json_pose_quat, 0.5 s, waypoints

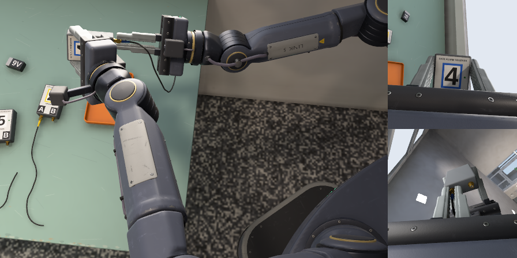R 631 287 306, 51 83 23, -58 52 -63, 8. L 661 367 316, 92 7 -39, 38 -44 81, 54. Camera 198 406 975, 29 -19 -94, -55 -83 0
{"right": {"position": [0.631, 0.287, 0.306], "rotation": [0.773, -0.472, 0.406, 0.124], "gripper": 0.008}, "left": {"position": [0.661, 0.367, 0.316], "rotation": [0.264, 0.699, 0.456, 0.483], "gripper": 0.054}}

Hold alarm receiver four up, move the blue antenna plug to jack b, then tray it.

{"right": {"position": [0.631, 0.288, 0.306], "rotation": [0.636, -0.236, 0.573, 0.460], "gripper": 0.005}, "left": {"rotation": [0.264, 0.699, 0.457, 0.483], "gripper": 0.044}}
